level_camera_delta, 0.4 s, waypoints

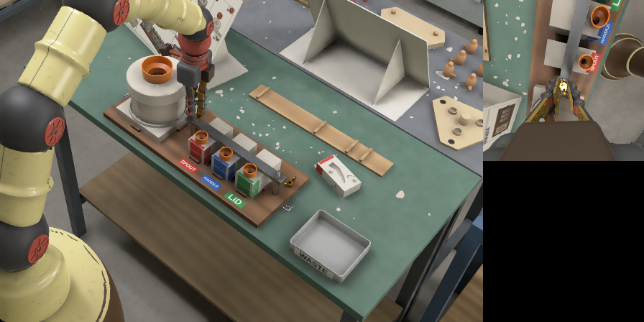R -48 1221 1244, 0 100 0, -43 0 -90, 14. Camera 1316, 5 75 66, 100 -6 0

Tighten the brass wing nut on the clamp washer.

R500500501500599500494
